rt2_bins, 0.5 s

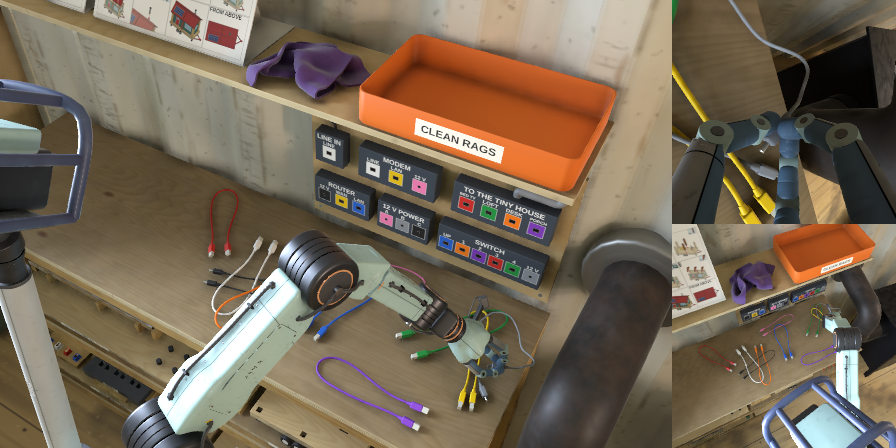R 555 -384 55, 31 -64 -70, -69 -66 30, 2, tips 0 -12 146, 3 1 141, -6 10 146. Base. Camera -347 -514 1298, 61 37 -70, 51 -86 0

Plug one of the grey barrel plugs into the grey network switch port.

0 117 136 196 128 128 128 255 128 128 128 128 128 128 128 127 128 128 128 128
